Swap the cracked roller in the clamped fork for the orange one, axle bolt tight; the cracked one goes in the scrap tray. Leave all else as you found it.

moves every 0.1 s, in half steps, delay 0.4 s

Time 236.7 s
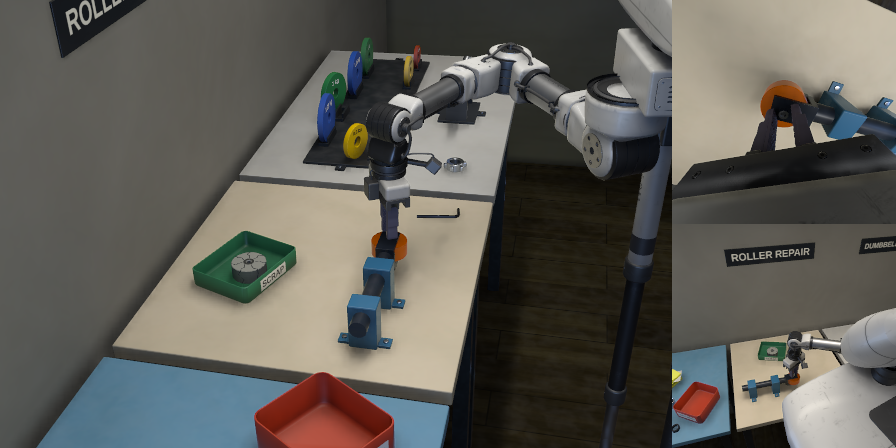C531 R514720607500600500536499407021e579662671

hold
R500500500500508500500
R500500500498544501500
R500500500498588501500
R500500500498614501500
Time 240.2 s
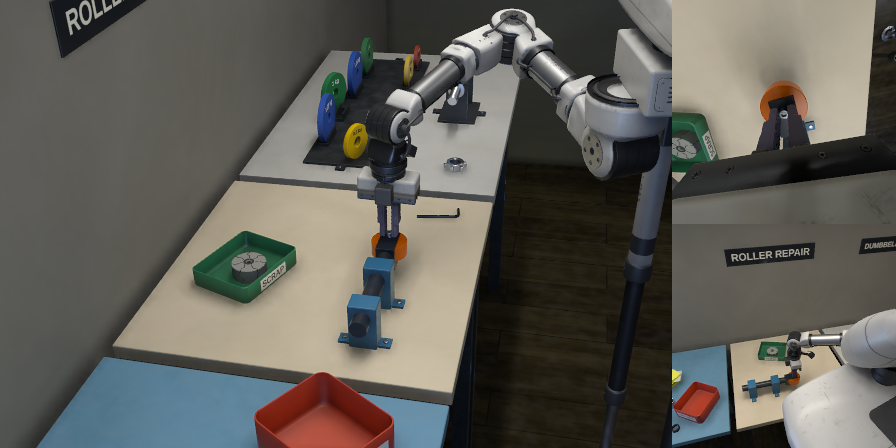C531 R514720607501600500593500463012e579644668

hold
hold
R500500500500454500500
R500500500500408500500
R500500500500382500500
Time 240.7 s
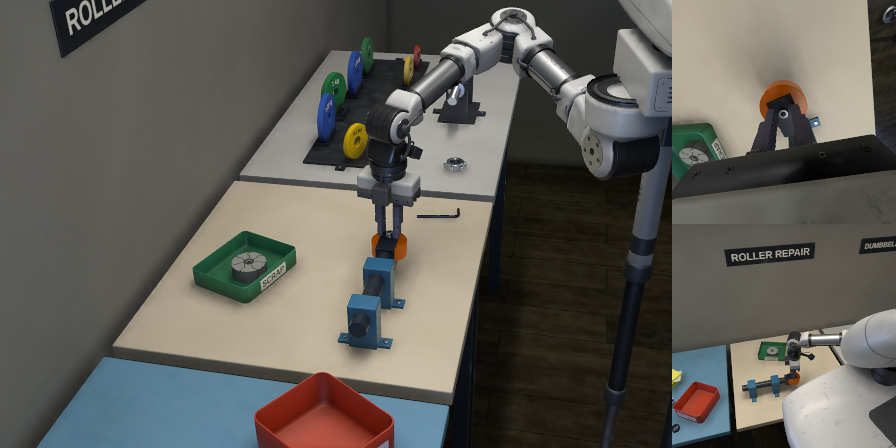C531 R514720607501600500590499457021e579643668

R501500502500382500500
R500500500501380502500
R500500500501380502500
R500500500502380499500e498526505
R500500500502382499500
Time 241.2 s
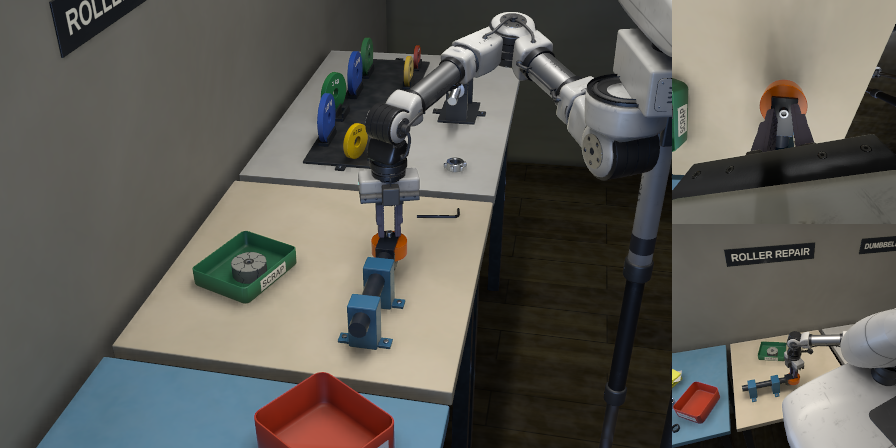C531 R514720607501600500599499515021e579646668

R500502500502382499500
R500500500500380500500
R500500500500380500500
R500500500500380500500
R500500500503380501500
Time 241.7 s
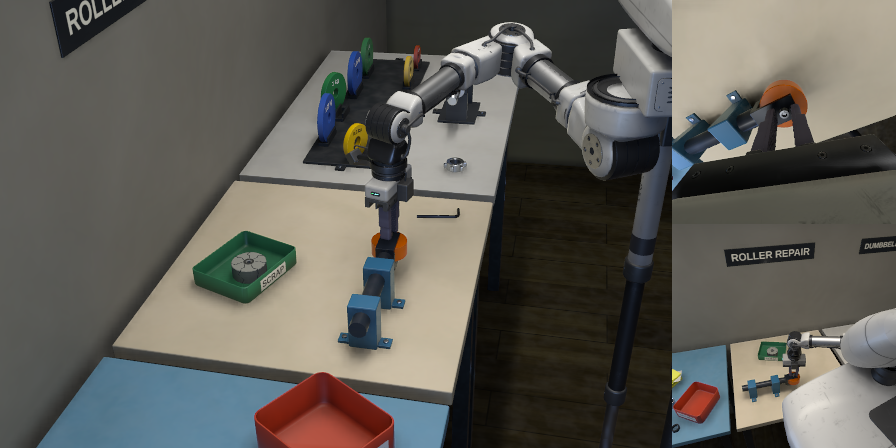C531 R514720607500600500538500592021e579651670

R500500500501380502500
R500500500500382500500
R500500500502382499500e499520503
R500500500502380499500
R500500500502380499500
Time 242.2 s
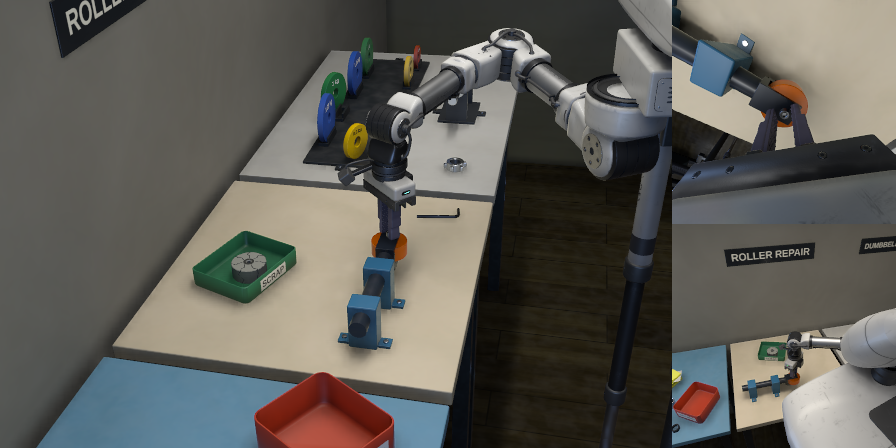C531 R514720607500600500440500580021e579654670

R500500500500380500500
R500500500500382500500
R500500500502382499500
R500500500502380499500
R500500500502380499500
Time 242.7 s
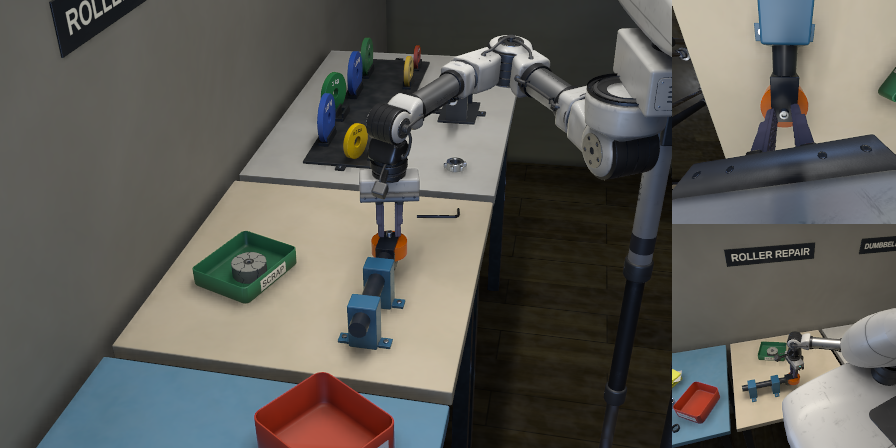C531 R514720607500600500400500501021e579658670

R500500500500380500500e501518502
R500500500500380500500
R500502500502380499500
R498500501502382499500
R500500500502388499500
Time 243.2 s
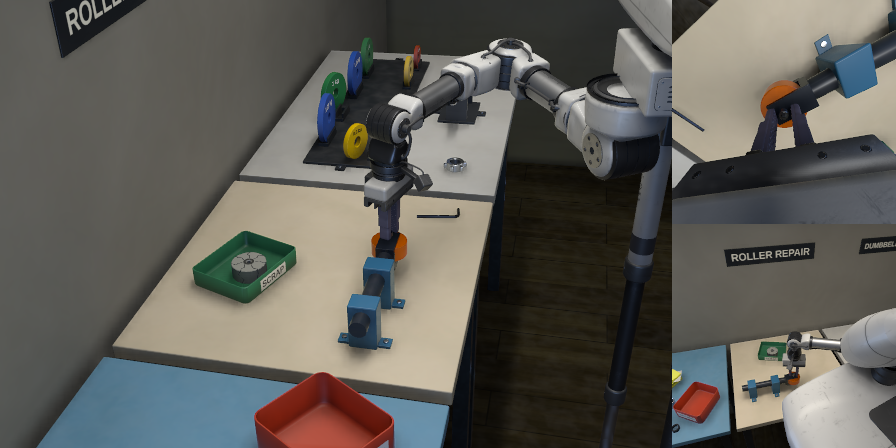C531 R514720607500600500456500410021e579659671

R500500500500426500500
hold
hold
R500500500500500500479
hold
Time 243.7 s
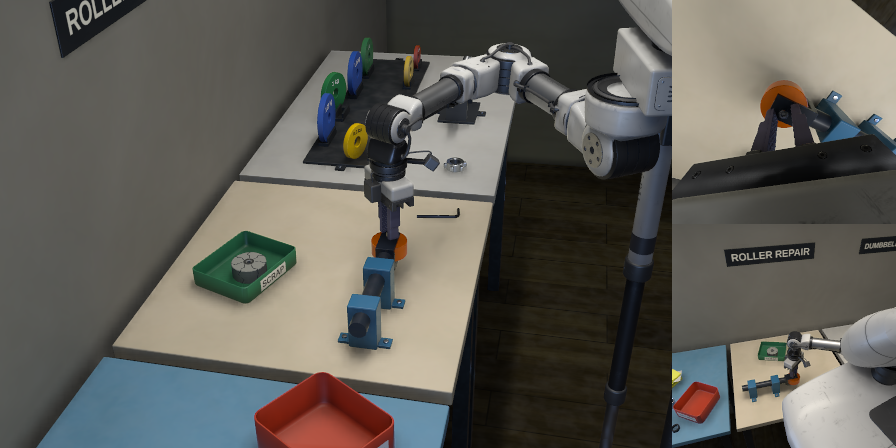C531 R514720607500600500551500414021e578662671

hold
hold
hold
hold
R500500500500508500500
R500500500500546500500
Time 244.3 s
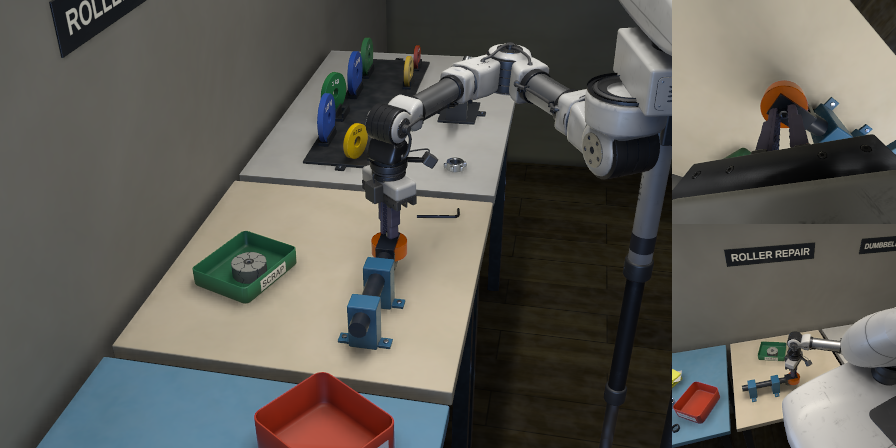C531 R514720607500600500556500417012e579662671

R500500500500588500500
R500500500498612501500
R500500500498618501500e503500501
R500500500498620501500
R499500498498620501500
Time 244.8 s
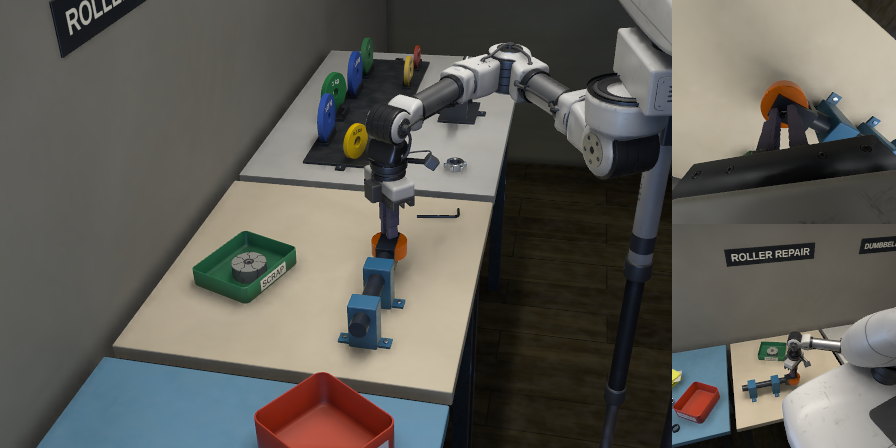C531 R514720607500600500546500411012e579662671

R499500498498618501500
R499500498498618501500
R499500498498620501500
R499500498498620501500
R499500498499620503500
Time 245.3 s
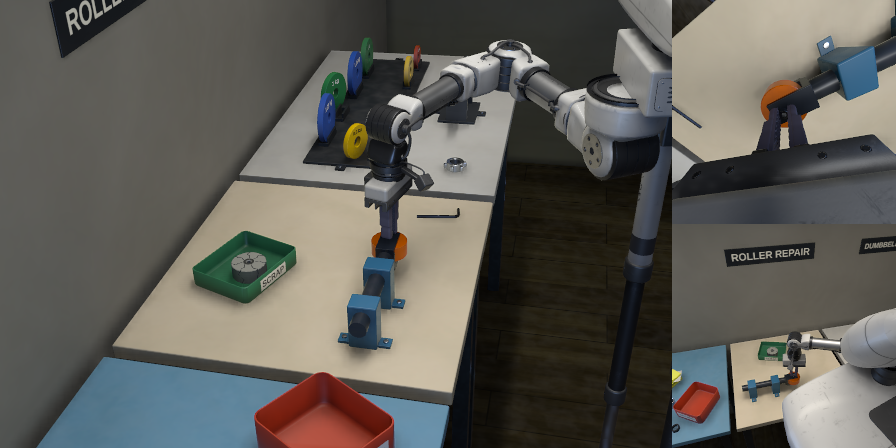C531 R514720607500600500451501413012e579660671

R499500498499620503500
R499500498499620503500e506498504
R499500498499618503500
R499500498499618503500
R499500498499620503500
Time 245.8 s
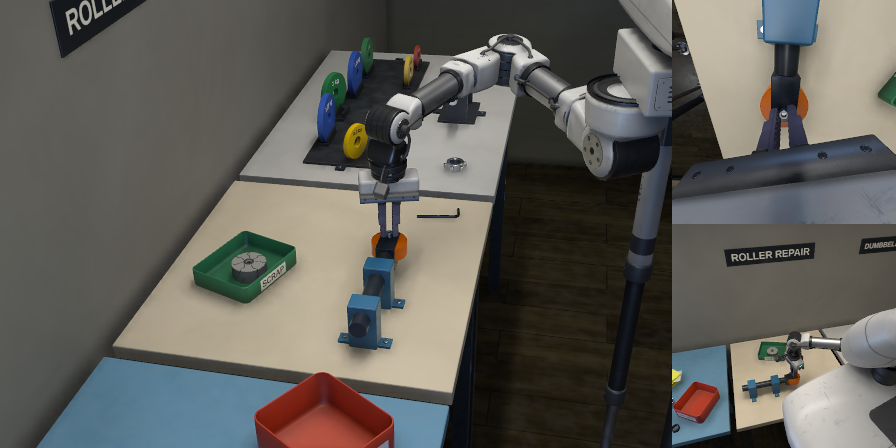C531 R514720607501600501400501507012e578657670

R499500498499620503500
R499500498498620501500
R499500498498618501500
R499500498498618501500
R499500498498620501500
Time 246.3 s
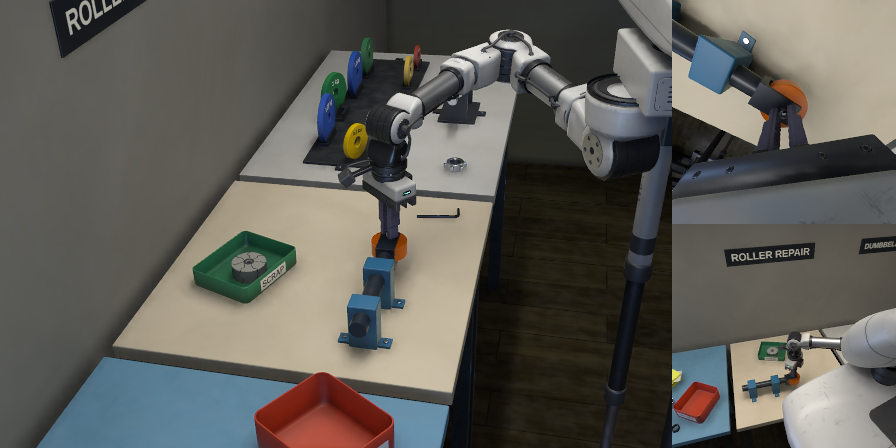C531 R514720607501600500446500584012e579655670

R499500498498620501500
R499500498499620503500e501488497
R499500498499618503500
R499500498498618501500
R499500498498620501500
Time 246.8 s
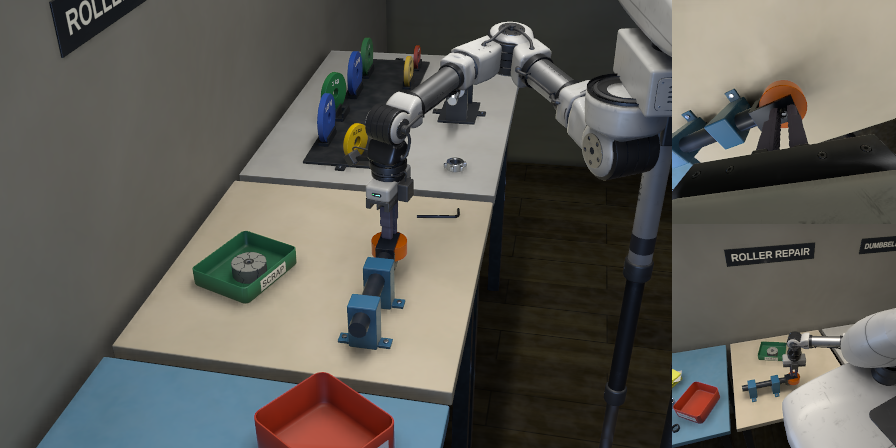C531 R514720607501600500553499585012e579651669

R499500498498620501500
R499500498498612501510
R499500498498574501500
hold
hold
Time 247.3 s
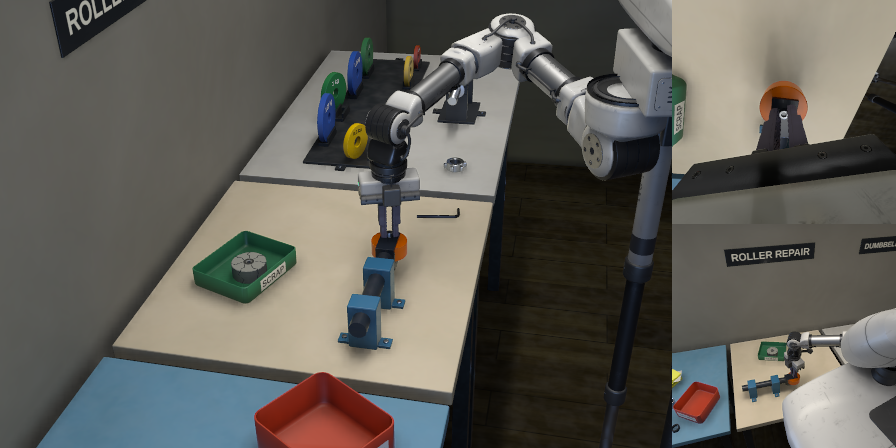C531 R514720607501600500600499510012e579646668

R500500500501500502500
hold
R501500502500500500500
hold
hold
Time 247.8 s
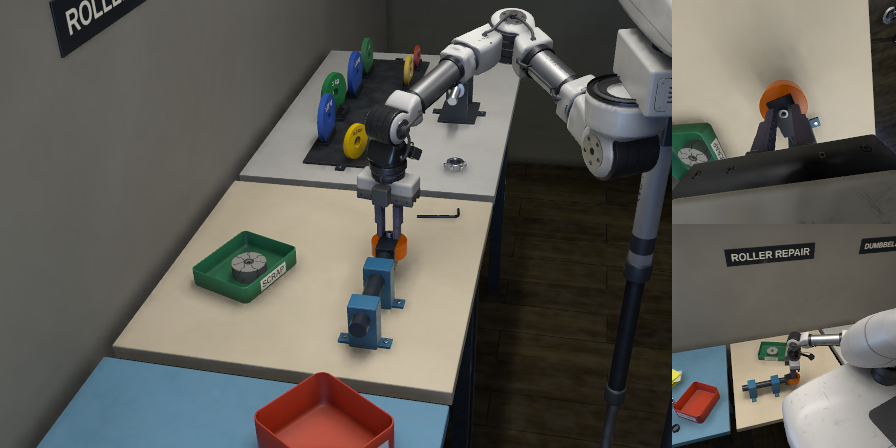C531 R514720607501600500591499458022e579644668

hold
R500500500500454500500e499514503
R500500500500408500500
R500500500500382500500
R500500500502382499500
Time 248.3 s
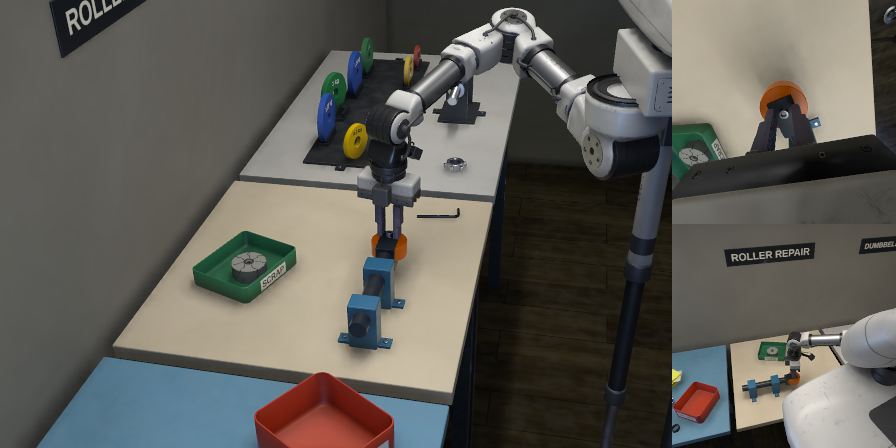C531 R514720607500600500590500457022e579643668

R500500500503382501500
R500500500500380500500e500524504
R500500500500380500500
R500500500500380500500
R500500500502382499500
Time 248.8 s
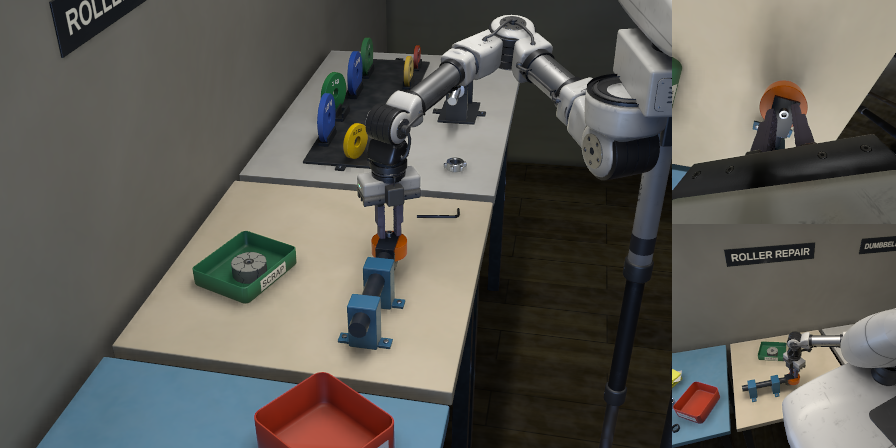C531 R514720607501600500594499535022e579647669

R500500500502382499500
R499500498500380500500
R500500500500380500500
R500500500500380500500e502518504
R500500500501380502500
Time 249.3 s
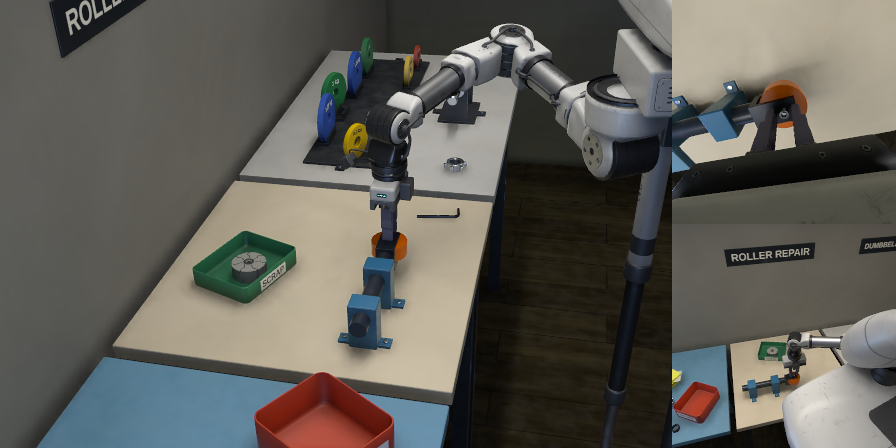C531 R514720607501600500519500598022e579652670

R500500500500380500500
R500500500502382499500
R500500500502382499500
R500500500500380500500
R500500500500380500500
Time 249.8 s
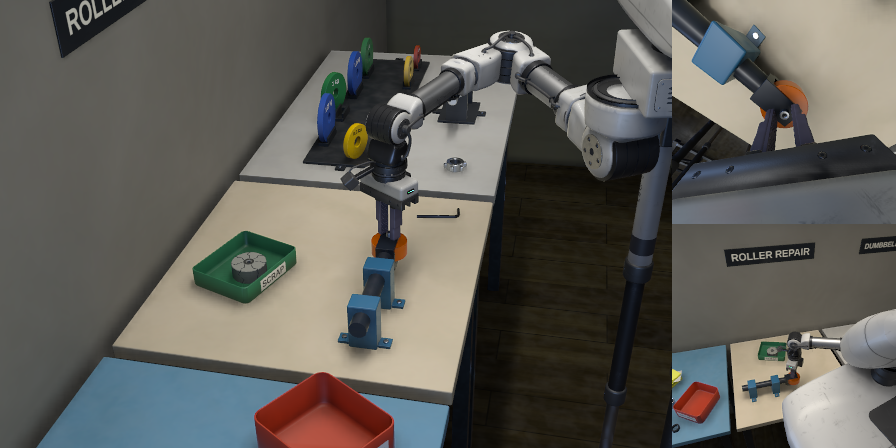C531 R514720607500600500425500566022e579656670

R500500500500380500500e501514502
R500500500502382499500
R500500500502382499500
R500500500502380499500
R500500500500380500500
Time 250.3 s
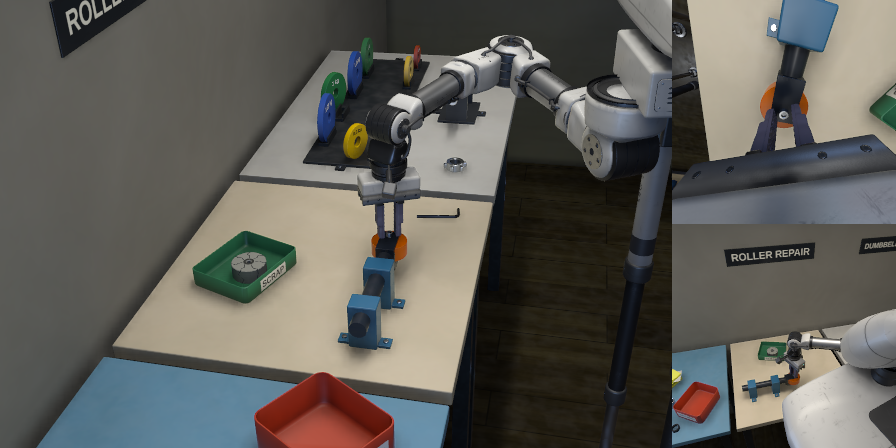C531 R514720607500600500404500471022e579658670

R500500500500380500500
R500500500500382500500
R500500500502380499500e498514501
R500500500502388499500
R500500500500426500500
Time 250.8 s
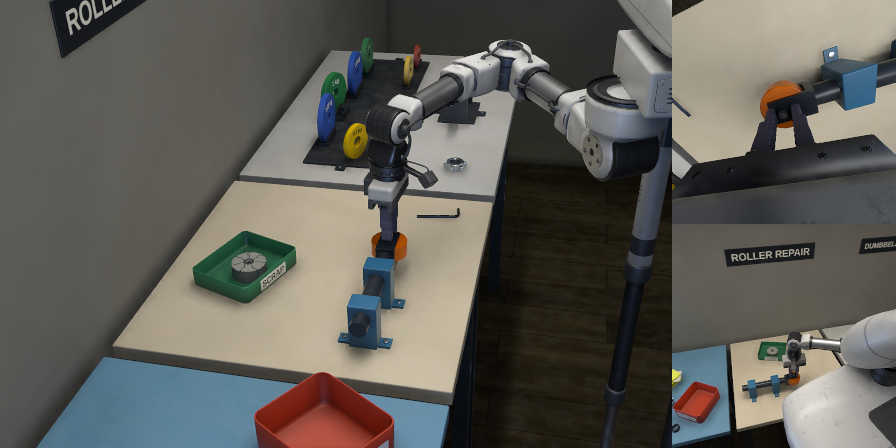C531 R514720607500600500475500403022e578660670

hold
R500500500500494500500
R500500500500500500478
hold
hold
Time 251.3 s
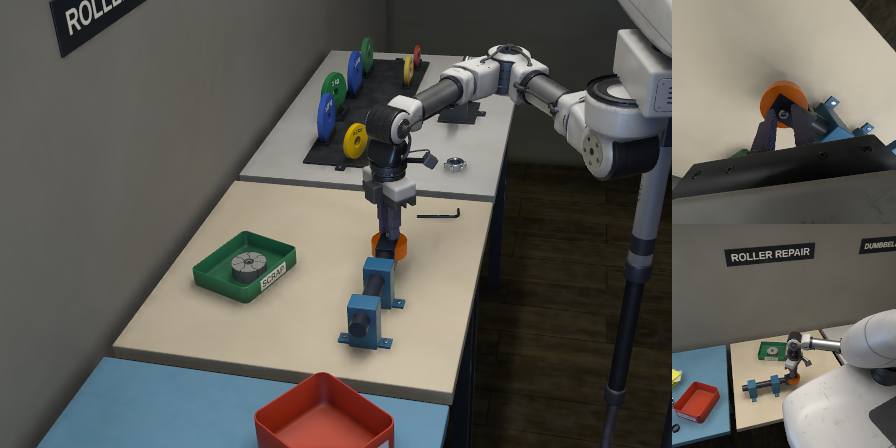C531 R514720607500600500555500417022e578663671

hold
hold
hold
R500500500500506500500
R500500500500544500500
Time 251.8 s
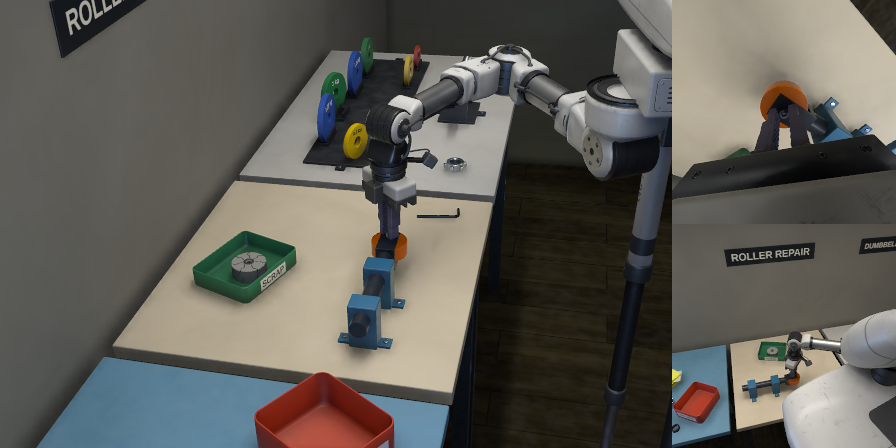C531 R514720607500600500556500417012e579663671

R500500500500588500500
R500500500500614500500
R500500500498618501500
R500500500498620501500
R500500500498620501500e499496498
R501500497498620501500
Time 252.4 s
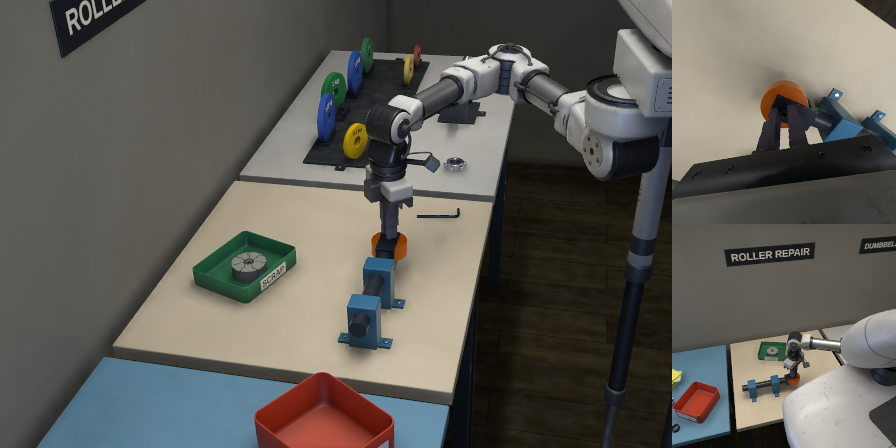C531 R514720607500600500530500405012e579662671

R501500497498618501500
R501500497498618501500
R499500498498620501500
R499500498498620501500
R499500498498620501500e500498500
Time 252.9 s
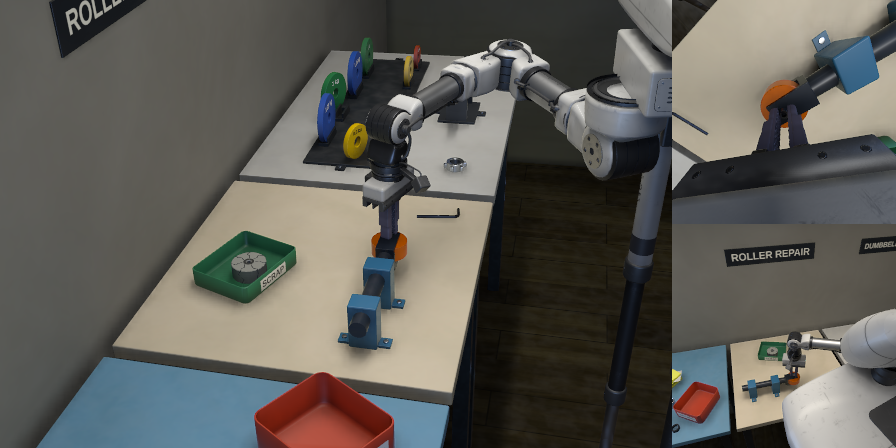C531 R514720607500600500434500425012e579660671

R499500498498620501500
R499502498499620503500
R499502498499618503500
R499502498499618503500
R499500498498620501500
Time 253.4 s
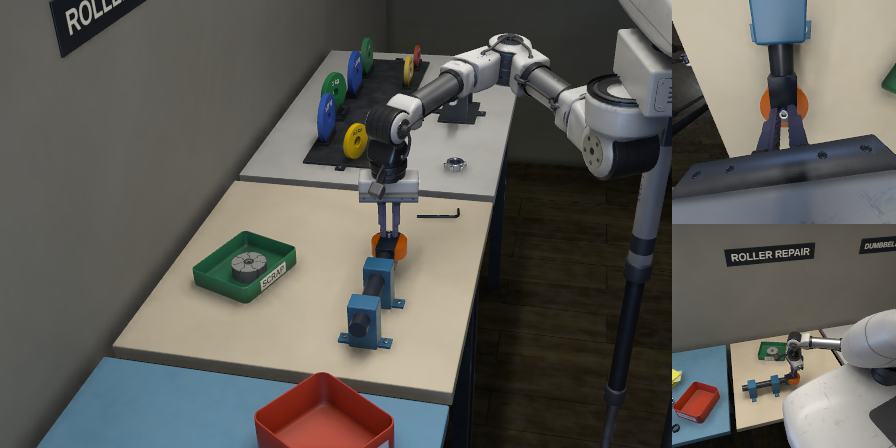C531 R514720607501600501402501517012e578657670

R499500498498620501500
R499500498498620501500
R499500498499618503500e502492499
R499500498499618503500
R499500498498620501500
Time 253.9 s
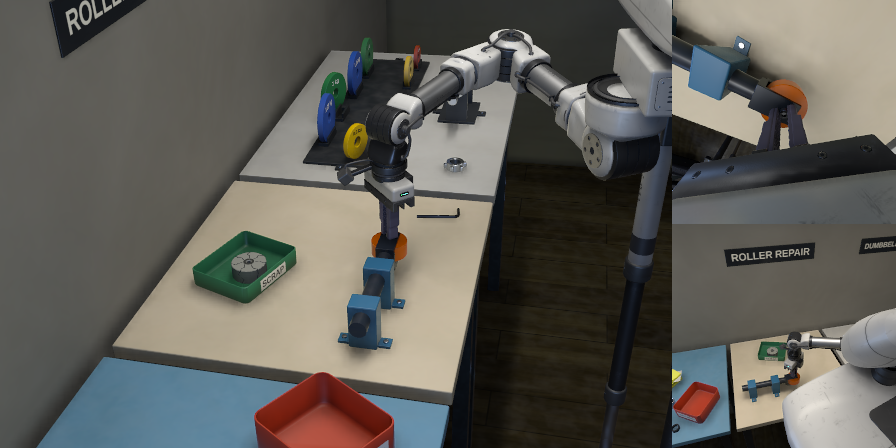C531 R514720607501600500464500593012e579654670

R499502498498620501500
R499502498498620501500
R499502498498620501500
R499502498498620501500
R499502498498618501500
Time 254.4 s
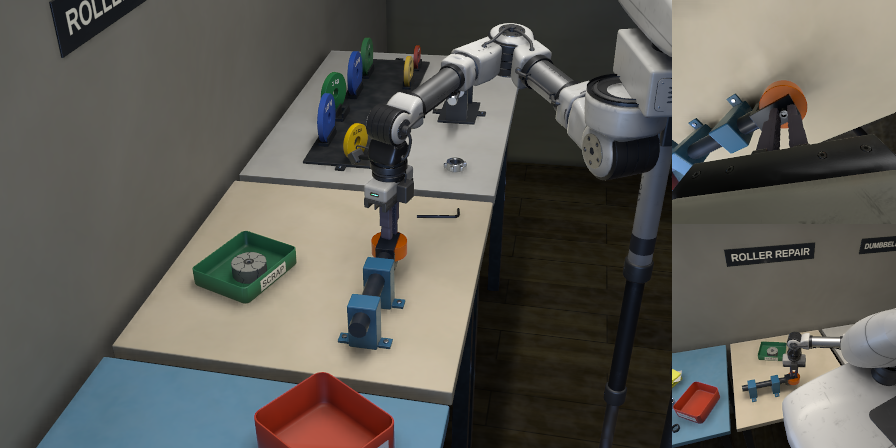C531 R514720607500600500561499579012e579651669

R499500498498612501510e504488500
R499500498498574501509
R499500498498532501500
hold
hold
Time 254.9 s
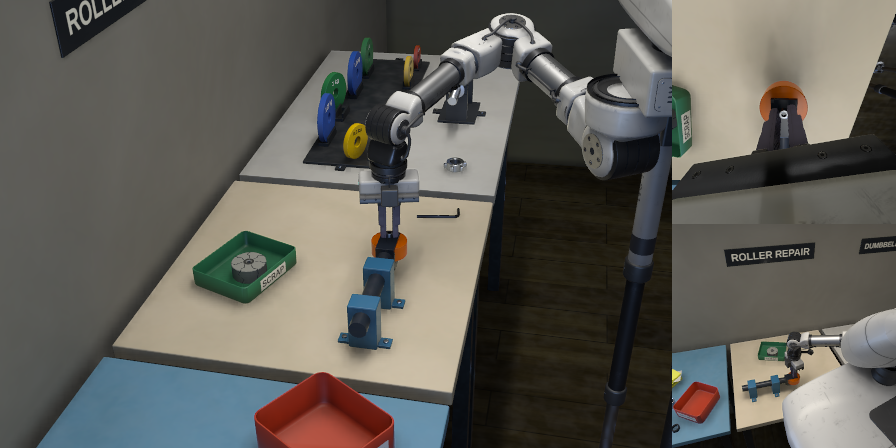C531 R514720607501600501599499489012e579646668

hold
hold
hold
hold
R501500502500454500500
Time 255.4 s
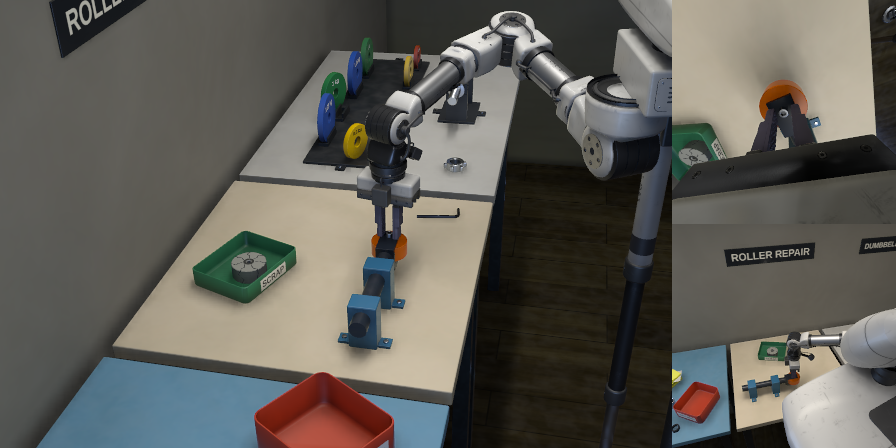C531 R514720607501600500590499457021e579645668

R501500502500410500500
R500500500503384501500
R499500498503384501500
R499500498500382500500
R500500500500382500500e502522506
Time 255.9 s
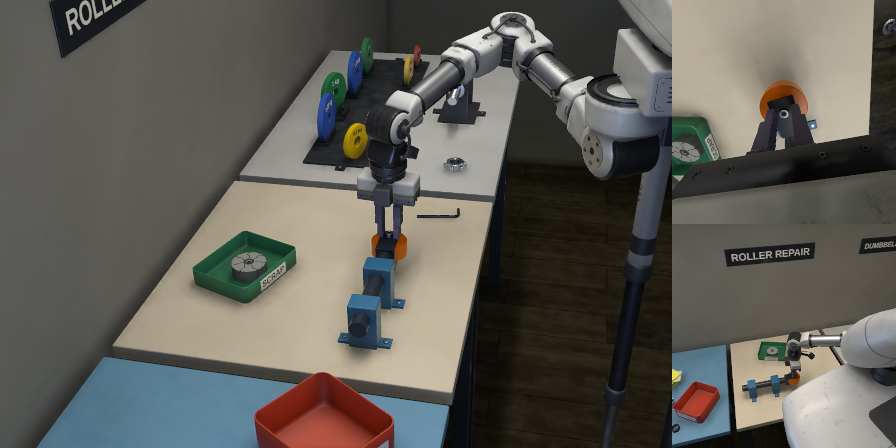C531 R514720607500600500597499475021e579646668

R501500502500382500500
R500502500502382499500
R500500500502384499500
R500500500500382500500
R500500500500382500500e502518504
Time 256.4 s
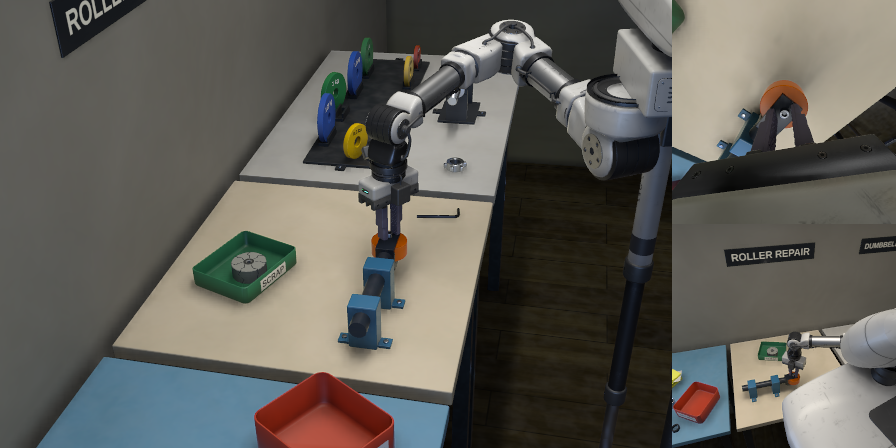C531 R514720607500600500573500568021e579650669

R500500500500382500500
R500500500503382501500
R500500500501382502500
R500500500500384500500
R500500500502384499500
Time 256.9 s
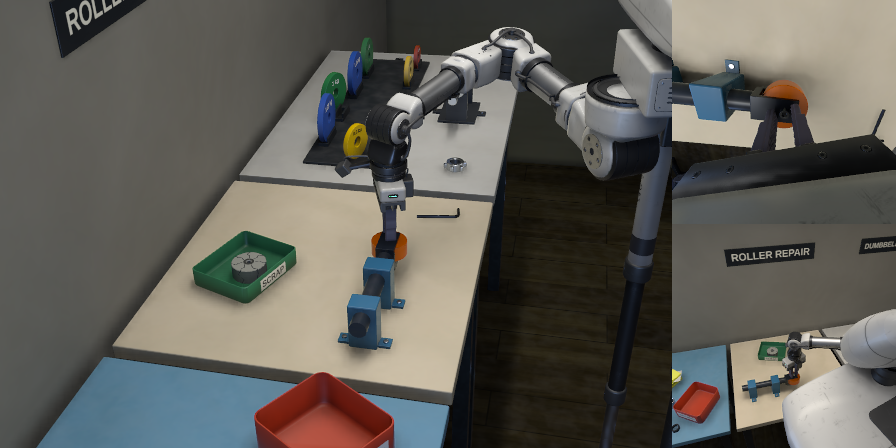C531 R514720607500600500481500598021e579654670

R500500500502382499500e499518503
R500500500502382499500
R500500500500382500500
R500500500500390500500
R500500500500428500500
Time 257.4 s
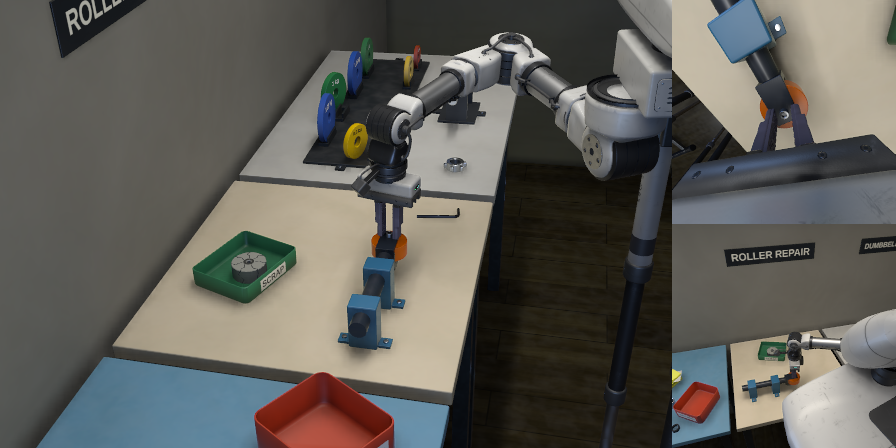C531 R514720607500600500407500536021e579656670

R500500500502470499500
hold
R500500500500500500479
hold
hold
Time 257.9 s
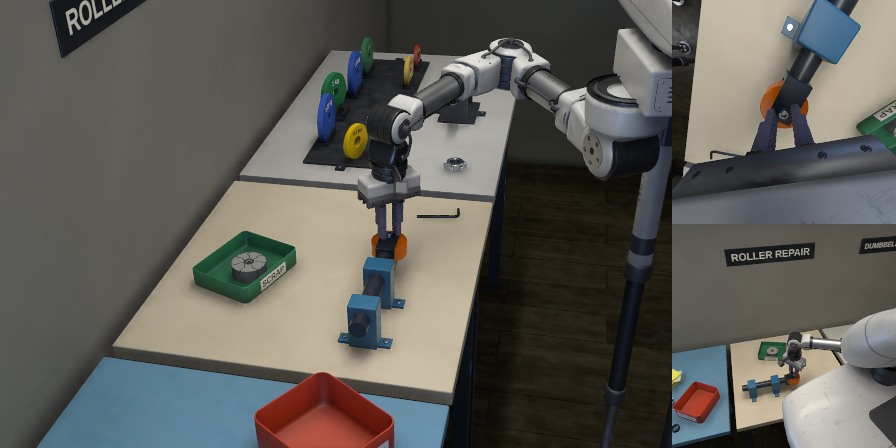C531 R514720607500600500410500456021e579659671

hold
R500500500500506500500
R500500500500542500500
R500500500500582500500
R500500500498606501500
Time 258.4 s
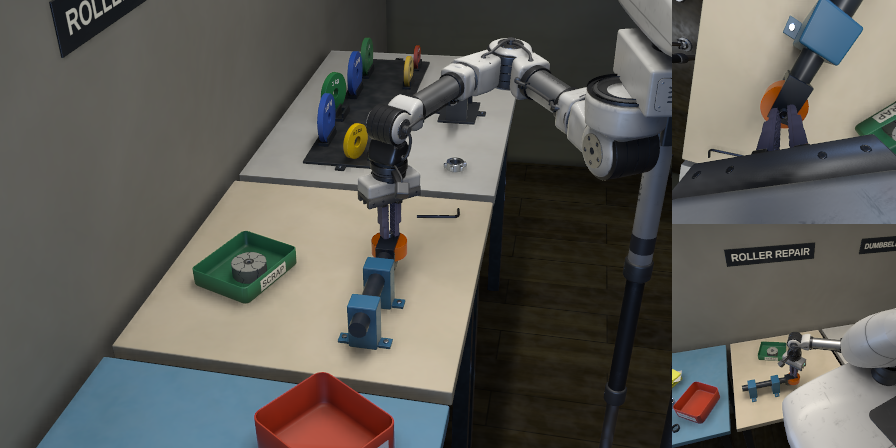C531 R514720607500600500410500456011e579659671

R500500500498612501500
R500500500498612501500
R500500500500612500500e500496500
R500500500500612500500
R500500500498612501500
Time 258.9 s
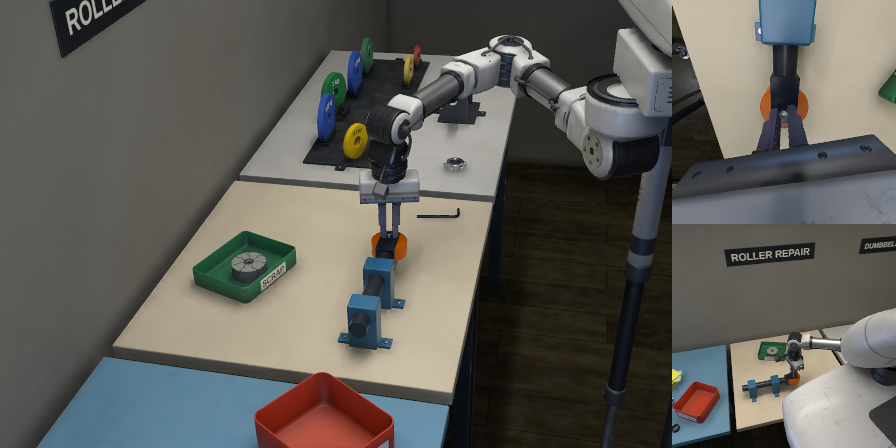C531 R514720607500600500400500509011e579658670

R502500499498612501500
R502500499498612501500
R502500499499612498500
R502500499497612499500
R501500497498612501500
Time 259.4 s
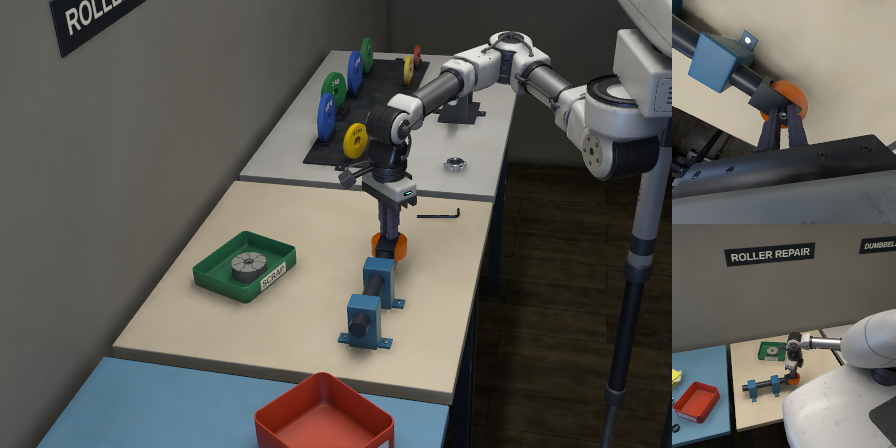C531 R514720607500600500451500587011e579656670

R499500498500606500500e500492500
R499500498500572500500
hold
hold
hold
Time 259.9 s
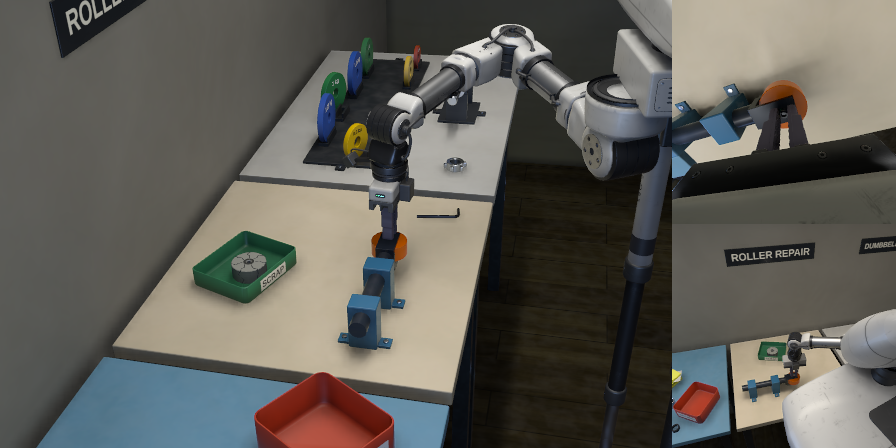C531 R514720607500600500542500591012e579652670

R499500498498538501500
R499500498498574501500
R499500498498596501500
R499500498500592500500
R499500498500562500500
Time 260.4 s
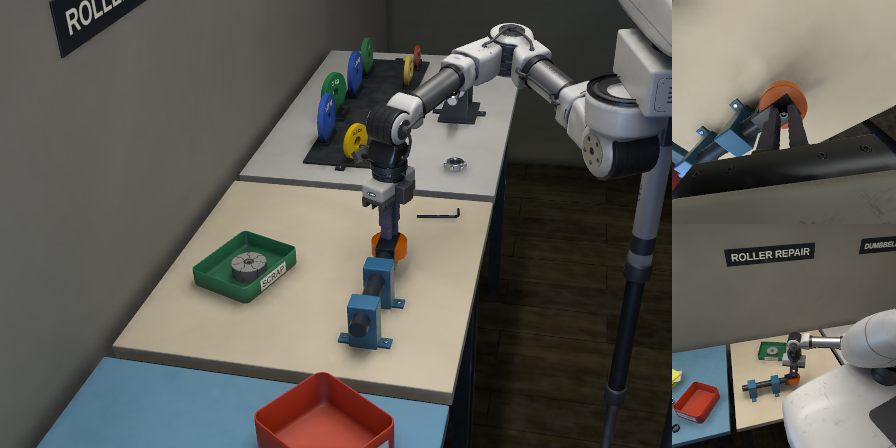C531 R514720607500600500562500579012e579652670

hold
hold
hold
R498500501500502500521
hold
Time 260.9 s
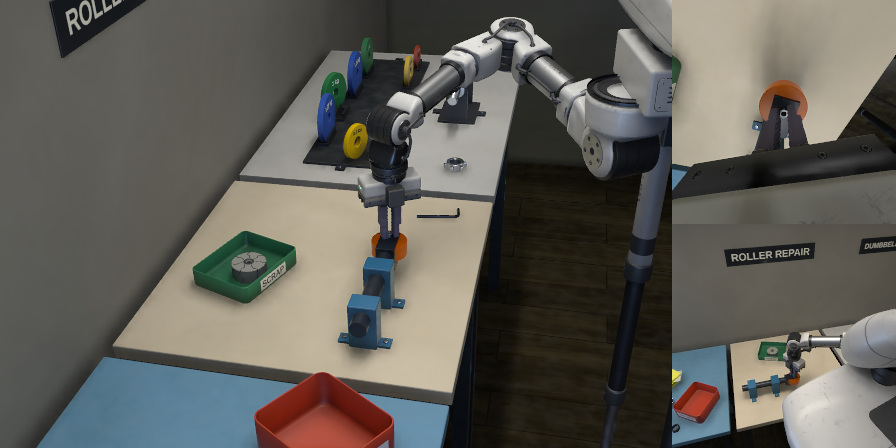C531 R514720607500600500597500525011e579648669

hold
hold
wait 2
R502498499
R504494494
R505488487
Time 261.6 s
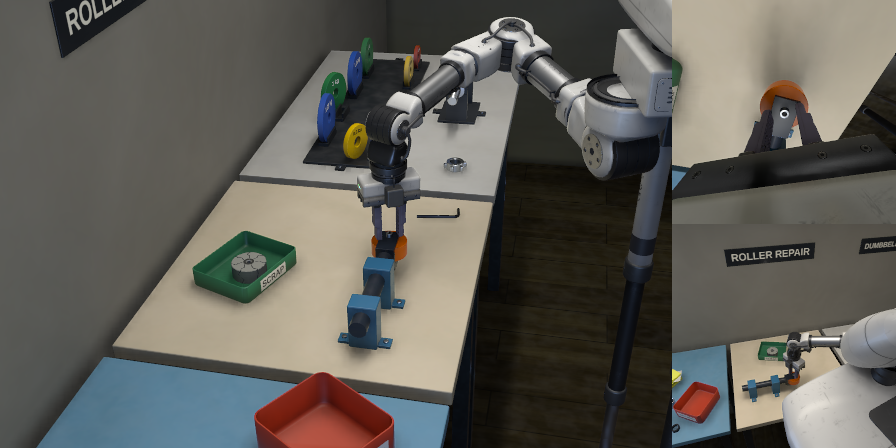C531 R514720607500600500597500524032e579648669

R504482479
R504480479
R505484482
R504490489
R502494495
R499498498
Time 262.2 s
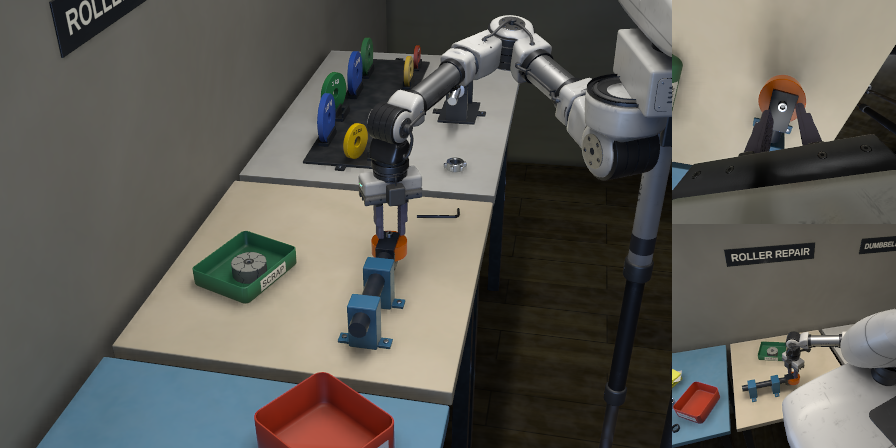C531 R515718605500600500597500524032e578647668

hold
hold
hold
R504500509500494500500
R509500522500488500500
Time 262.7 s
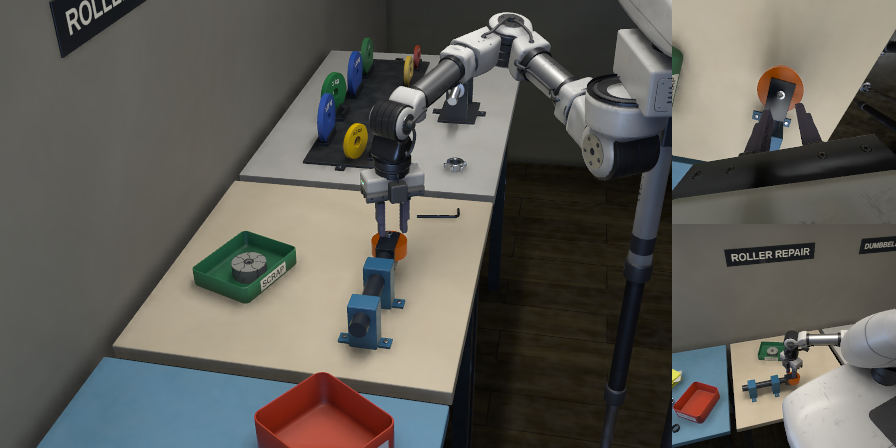C531 R515716602500600500597500524032e577645667

R516500541500480500500
R520498557500472500500
R522498567500466500500
R525500572500464500500
R527502573500462500500e570522522
R526502571500462500500
